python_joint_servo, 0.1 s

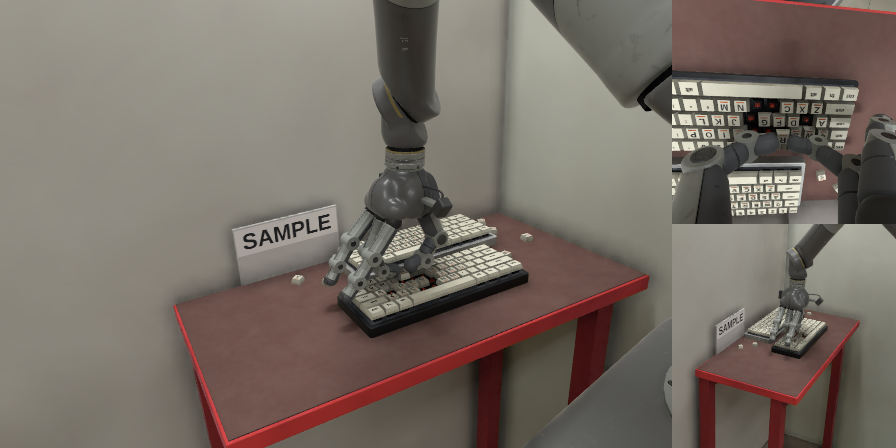R joints 0 44 -29 100 19 54 -139, 582 -196 46, 1 7 -100, 21 97 7, 9, tips 0 -19 158, 30 114 166, 0 14 160, -30 111 167. Torso joints 740. Camera 44 319 443, 75 -55 -38, -61 -79 -8
arm.servo_j([0.008, 0.761, -0.507, 1.749, 0.335, 0.935, -2.429])
arm.gripper.move(0.009)
arm.move_thumb(0.000, -0.019, 0.158)
arm.move_index(0.030, 0.114, 0.166)
arm.move_middle(0.000, 0.014, 0.160)
arm.move_ring(-0.030, 0.111, 0.167)
torso.move(0.740)

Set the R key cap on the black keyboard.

arm.servo_j([0.012, 0.770, -0.500, 1.750, 0.343, 0.924, -2.429])
arm.gripper.move(0.000)
arm.move_thumb(0.000, -0.017, 0.157)
arm.move_index(0.030, 0.117, 0.163)
arm.move_middle(0.000, 0.010, 0.158)
